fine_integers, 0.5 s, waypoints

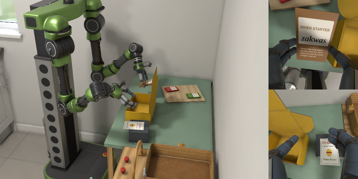R 491 -185 1018, 77 34 -54, 34 -94 -10, 70, tips 0 -44 145, 12 43 147, -12 43 147. L 437 209 923, 30 5 -95, 20 -98 1, 69, tips 0 43 145, 12 -44 147, -12 -44 147. Base. Camera 955 -1569 1905, -28 83 -49, 95 32 1
49100,-18545,101755,-25318,-3701,-13425,6961,0,-4370,14548,1152,4302,14688,-1151,4302,14688,43698,20879,92301,-30700,-3064,-4866,6922,0,4257,14502,1151,-4353,14665,-1151,-4396,14655,0,0,0

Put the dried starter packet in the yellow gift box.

49158,-18590,101714,-25325,-3710,-13424,6947,0,-4365,14547,1151,4280,14692,-1152,4279,14692,45620,1179,91062,-31284,-1894,41,5459,0,2945,14347,1151,-3090,14562,-1152,-3137,14563,7,7,1
